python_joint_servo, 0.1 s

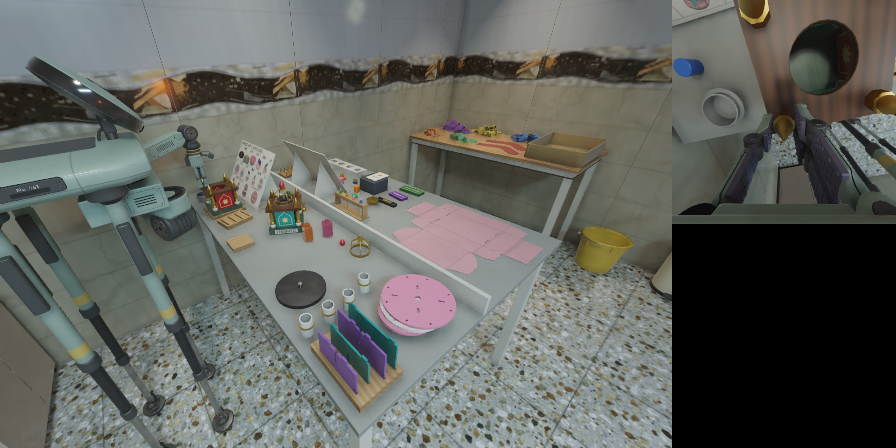R joints -117 106 73 99 71 104 27, 427 436 149, 0 0 -100, -23 -97 0, 23. Torso joints 572. Base. Camera 179 -1041 663, 50 70 -51, 80 -60 -4
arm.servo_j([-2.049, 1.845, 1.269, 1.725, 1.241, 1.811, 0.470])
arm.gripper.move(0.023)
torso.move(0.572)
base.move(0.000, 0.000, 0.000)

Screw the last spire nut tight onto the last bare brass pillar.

arm.servo_j([-2.052, 1.849, 1.276, 1.729, 1.237, 1.804, 0.964])
arm.gripper.move(0.014)
torso.move(0.573)
